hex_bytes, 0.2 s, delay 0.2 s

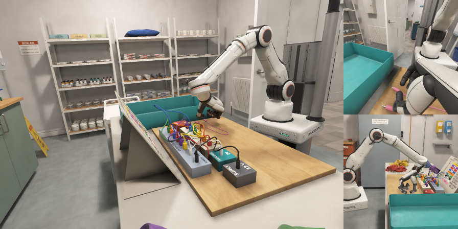R 174 334 1029, -21 86 47, 90 -3 44, 8, tips 24 45 155, 25 87 157, 9 62 105, -14 57 94, -30 56 85. Base. Camera 388, -2 29 96, 100 6 0

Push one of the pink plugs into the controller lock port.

7F28358C67077DB962FAA8068288078017FC8018017F58038017FF80F809800803800800800
